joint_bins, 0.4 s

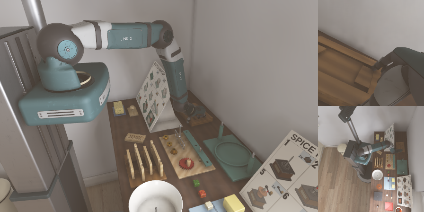R joints -34 86 80 -36 28, 562 379 813, 7 38 -92, 96 21 16, 63, tips 15 -6 124, 16 100 126, 6 44 75. Torso joints 848. Base. Camera 274 -568 1456, 7 87 -50, 100 -9 -2

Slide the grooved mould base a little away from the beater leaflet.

132 130 116 141 110 165 127 129 128 128 128 128 128 128 128 128 128 128 128
